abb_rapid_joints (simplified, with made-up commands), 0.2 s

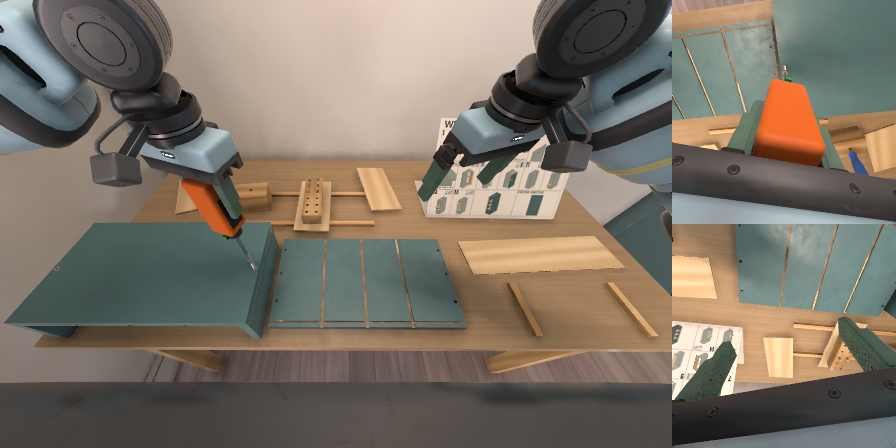R joints 106 40 -53 113 88 -115 48, 468 -196 327, 16 6 -99, -35 94 1, 110. L joints 130 44 -84 115 105 -99 53, 431 180 315, 3 -1 -100, 34 94 0, 42. Torso joints 420. Base. Head 0 50. Camera 184 0 564, 64 0 -77, 0 -100 0
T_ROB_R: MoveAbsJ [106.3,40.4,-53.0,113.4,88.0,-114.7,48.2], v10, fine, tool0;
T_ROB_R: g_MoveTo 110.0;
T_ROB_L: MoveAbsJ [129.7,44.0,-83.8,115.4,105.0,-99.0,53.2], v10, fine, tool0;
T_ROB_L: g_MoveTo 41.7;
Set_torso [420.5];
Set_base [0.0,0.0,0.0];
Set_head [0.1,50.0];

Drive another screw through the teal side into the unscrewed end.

T_ROB_L: MoveAbsJ [128.9,44.2,-84.1,115.9,104.2,-98.4,53.4], v40, fine, tool0;
T_ROB_L: g_MoveTo 31.7;
Set_base [0.1,0.0,0.0];
